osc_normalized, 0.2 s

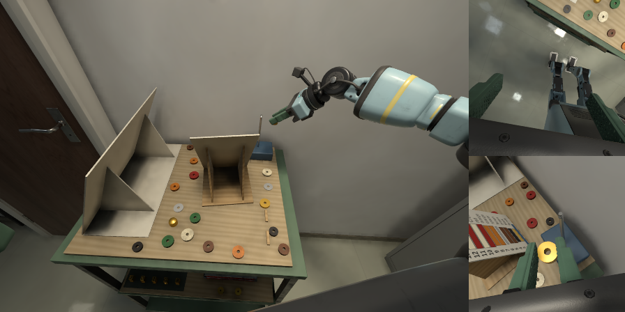R 656 -264 217, 45 57 -69, 78 -62 0, 24. L 260 240 389, 0 0 -100, 0 -100 0, 110. Base. Head -12 43. Camera 140 -17 560, 72 -15 -68, -21 -98 0

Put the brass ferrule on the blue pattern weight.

[0.168, -0.068, 0.079, 0.002, -0.010, -0.163, 0.64, 0.000, 0.000, 0.000, 0.000, 0.000, 0.000, -1.00, 0.000, 0.000, 0.000, 0.000, 0.000]
